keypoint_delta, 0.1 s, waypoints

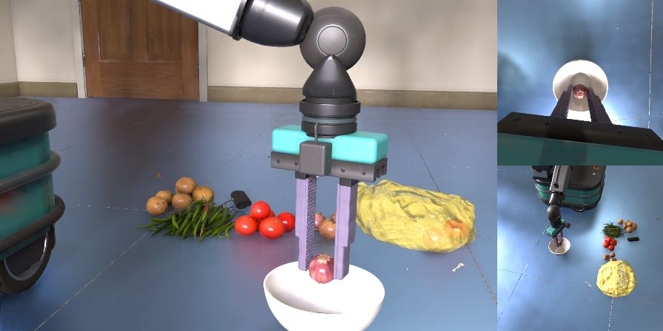R 94 265 587, 0 100 0, 84 0 -54, 36. Camera 362, 0 23 97, 100 0 0

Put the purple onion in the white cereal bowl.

R500524499504500498496501503
